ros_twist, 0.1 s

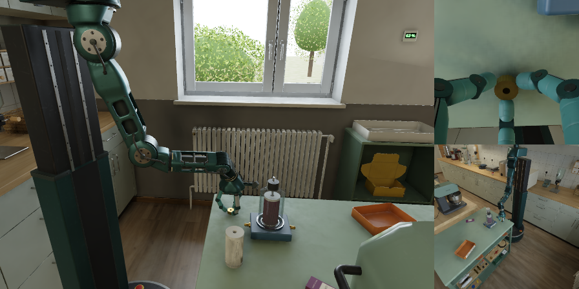R 393 256 20, 0 0 -100, -28 -96 0, 28, tips 0 -22 151, 19 11 151, -20 12 151. Base. Camera 680 -601 640, -35 87 -35, 93 38 0

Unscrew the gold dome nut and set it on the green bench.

twist: {linear: {x: 0.003, y: 0.004, z: 0.113}, angular: {x: 0.32, y: -0.36, z: -0.08}}
gripper: {position: 0.052}
thumb: {thumb_x: 0.000, thumb_y: -0.028, thumb_z: 0.000}
index: {index_x: 0.023, index_y: 0.011, index_z: 0.001}
middle: {middle_x: -0.021, middle_y: 0.011, middle_z: 0.001}
cmd_vel: {linear: {x: 0.000, y: 0.000}, angular: {z: 0.00}}
